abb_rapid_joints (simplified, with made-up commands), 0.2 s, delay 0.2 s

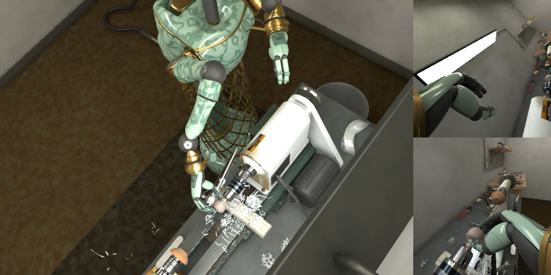R joints 134 -6 -59 107 115 -38 -27, 453 -440 1139, 70 21 -69, 18 -98 -12, 23, tips 14 27 104, 18 63 107, 4 62 106. L joints 151 17 78 89 98 42 -123, 403 -100 1367, 42 -37 -83, -69 46 -56, 30, tips 12 -18 104, 17 -61 105, 4 -61 105. Torso joints 771. Camera 758 -562 2282, -38 20 -90, 71 69 -14
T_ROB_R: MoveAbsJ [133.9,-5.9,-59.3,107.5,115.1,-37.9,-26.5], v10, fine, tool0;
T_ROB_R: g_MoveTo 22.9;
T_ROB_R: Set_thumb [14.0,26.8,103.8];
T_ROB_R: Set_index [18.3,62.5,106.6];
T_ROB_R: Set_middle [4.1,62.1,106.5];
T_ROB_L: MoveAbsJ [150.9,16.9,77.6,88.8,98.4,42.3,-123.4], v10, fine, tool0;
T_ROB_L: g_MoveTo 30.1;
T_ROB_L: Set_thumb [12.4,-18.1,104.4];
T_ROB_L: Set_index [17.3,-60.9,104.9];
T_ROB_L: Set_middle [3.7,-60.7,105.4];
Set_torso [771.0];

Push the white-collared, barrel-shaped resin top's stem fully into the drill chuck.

T_ROB_R: MoveAbsJ [134.6,-10.4,-57.6,110.1,115.6,-36.8,-25.4], v100, fine, tool0;
T_ROB_R: g_MoveTo 7.9;
T_ROB_R: Set_thumb [13.1,31.3,102.0];
T_ROB_R: Set_index [17.3,47.2,103.7];
T_ROB_R: Set_middle [3.2,50.1,104.1];
T_ROB_L: MoveAbsJ [150.3,20.9,77.2,91.3,98.3,41.6,-124.6], v80, fine, tool0;
T_ROB_L: g_MoveTo 30.0;
T_ROB_L: Set_thumb [12.4,-18.2,104.4];
T_ROB_L: Set_index [17.3,-61.3,104.9];
